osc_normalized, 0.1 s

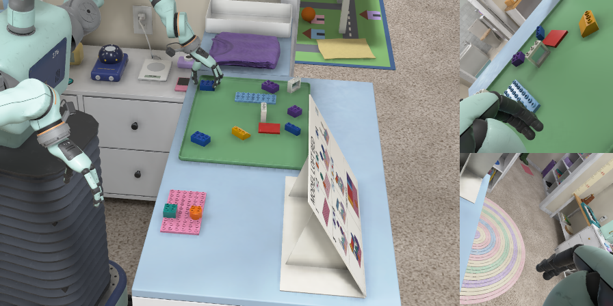R 413 -390 272, 0 0 -100, 93 -38 0, 81, tips 13 -10 103, 18 89 104, 3 90 105. L 382 448 53, -3 -1 -100, -99 -10 3, 46, tips 12 -10 104, 18 -68 105, 3 -69 105. Base. Camera 1026 -1396 1204, -23 77 -59, 95 31 3

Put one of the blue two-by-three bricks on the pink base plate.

[0.000, 0.000, 0.000, 0.000, 0.000, 0.000, -1.00, 0.000, 0.000, 0.000, 0.000, 0.000, 0.000, 0.000, 0.000, 0.000, -0.012, 0.077, 0.000, 0.006, 0.003, 0.040, -0.15, 0.000, 0.000, 0.000, 0.000, 0.000, 0.000, 0.000, 0.000, 0.000, 0.000, 0.000, 0.000]
